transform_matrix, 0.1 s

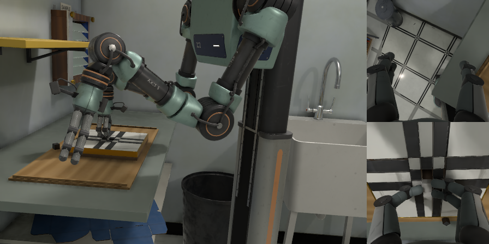R 398 -289 50, 0 0 -100, 36 93 0, 14, tips 0 -18 130, 12 14 131, -12 13 131. L 546 243 175, 36 16 -92, 3 -99 -16, 126, tips 0 75 145, 12 -74 147, -12 -74 147. Base. Camera 562 973 410, -35 -91 -22, -94 34 6
right matrix: -0.931 0.365 -0.004 0.398 0.365 0.931 -0.001 -0.289 0.004 -0.002 -1.000 0.050; gripper: 0.014; thumb: 0.000 -0.018 0.130; index: 0.012 0.014 0.131; middle: -0.012 0.013 0.131
left matrix: 0.934 0.029 0.357 0.546 -0.030 -0.987 0.157 0.243 0.357 -0.158 -0.921 0.175; gripper: 0.126; thumb: 0.000 0.075 0.145; index: 0.012 -0.074 0.147; middle: -0.012 -0.074 0.147
base: 0.000 0.000 0.000

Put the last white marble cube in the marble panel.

right matrix: -0.931 0.364 -0.004 0.394 0.364 0.931 -0.001 -0.287 0.003 -0.002 -1.000 0.044; gripper: 0.000; thumb: 0.000 -0.015 0.128; index: 0.012 0.012 0.130; middle: -0.012 0.010 0.129
left matrix: 0.934 0.029 0.357 0.546 -0.030 -0.987 0.158 0.243 0.357 -0.158 -0.921 0.175
